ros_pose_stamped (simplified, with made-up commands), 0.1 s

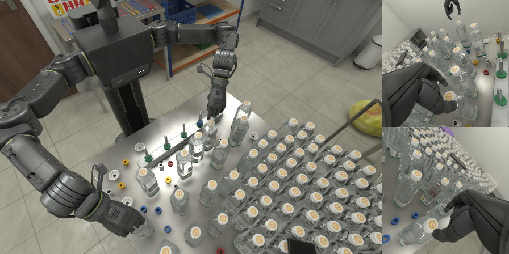R 668 -299 246, 0 0 -100, 87 50 0, 26, tips 13 13 105, 13 66 105, 5 37 63, -8 34 56, -18 33 50. L 524 121 249, -10 -10 -99, -75 67 0, 21, tips 13 -16 105, 13 -63 106, 5 -36 62, -8 -34 55, -18 -33 50. Base. Camera 831 -242 823, -43 38 -82, 64 77 3
right_pose: {position: {x: 0.6680, y: -0.2989, z: 0.2464}, orientation: {x: -0.501, y: -0.866, z: -0.001, w: 0.000}}
right_gripper: {position: 0.0257}
right_thumb: {thumb_x: 0.0127, thumb_y: 0.0130, thumb_z: 0.1046}
right_index: {index_x: 0.0127, index_y: 0.0658, index_z: 0.1051}
right_middle: {middle_x: 0.0052, middle_y: 0.0368, middle_z: 0.0626}
right_ring: {ring_x: -0.0081, ring_y: 0.0340, ring_z: 0.0556}
right_little: {little_x: -0.0181, little_y: 0.0329, little_z: 0.0504}
left_pose: {position: {x: 0.5244, y: 0.1210, z: 0.2487}, orientation: {x: 0.408, y: -0.910, z: 0.027, w: 0.066}}
left_gripper: {position: 0.0211}
left_thumb: {thumb_x: 0.0125, thumb_y: -0.0161, thumb_z: 0.1045}
left_index: {index_x: 0.0129, index_y: -0.0634, index_z: 0.1058}
left_middle: {middle_x: 0.0049, middle_y: -0.0362, middle_z: 0.0621}
left_ring: {ring_x: -0.0080, ring_y: -0.0342, ring_z: 0.0550}
left_little: {little_x: -0.0179, little_y: -0.0330, little_z: 0.0499}
base: {forward: 0.0000, left: 0.0000, turn_left: 0.000}

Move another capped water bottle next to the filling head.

right_pose: {position: {x: 0.6666, y: -0.2993, z: 0.2286}, orientation: {x: -0.501, y: -0.866, z: -0.001, w: 0.001}}
right_gripper: {position: 0.0261}
right_thumb: {thumb_x: 0.0128, thumb_y: 0.0128, thumb_z: 0.1046}
right_index: {index_x: 0.0127, index_y: 0.0662, index_z: 0.1051}
right_middle: {middle_x: 0.0052, middle_y: 0.0369, middle_z: 0.0629}
right_ring: {ring_x: -0.0082, ring_y: 0.0338, ring_z: 0.0549}
right_little: {little_x: -0.0180, little_y: 0.0329, little_z: 0.0504}
left_pose: {position: {x: 0.5242, y: 0.1211, z: 0.2485}, orientation: {x: 0.408, y: -0.910, z: 0.027, w: 0.066}}
left_gripper: {position: 0.0213}
left_thumb: {thumb_x: 0.0124, thumb_y: -0.0162, thumb_z: 0.1045}
left_index: {index_x: 0.0129, index_y: -0.0632, index_z: 0.1058}
left_middle: {middle_x: 0.0048, middle_y: -0.0363, middle_z: 0.0618}
left_ring: {ring_x: -0.0080, ring_y: -0.0342, ring_z: 0.0542}
left_little: {little_x: -0.0174, little_y: -0.0331, little_z: 0.0495}
base: {forward: 0.0000, left: -0.0002, turn_left: 0.000}
